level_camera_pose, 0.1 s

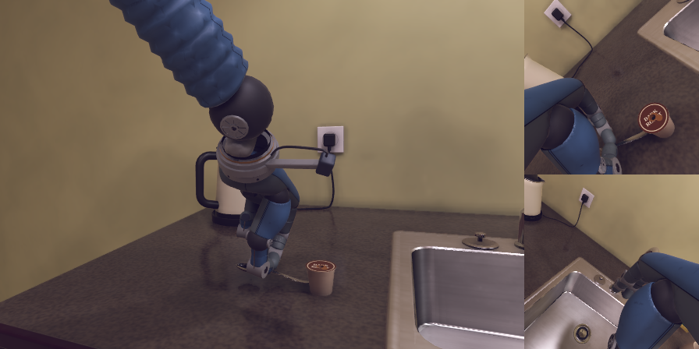R 392 -17 375, 0 100 0, 25 0 97, 154, tips 26 -17 196, 37 167 199, 7 168 200, -22 168 194. L -3 257 593, -17 98 5, -31 0 -95, 0, tips 30 -63 176, 34 -83 178, 11 -70 111, -19 -66 99. Camera 279, -1 14 99, 100 4 0
R598496344500600500525500597154t500500500i500500500m500500500r500500500 L499564398483598505469500405000t500500500i500500500m500500500r500500500

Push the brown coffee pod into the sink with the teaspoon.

L506564395484599505468500405000t501496498i500503499m500501500
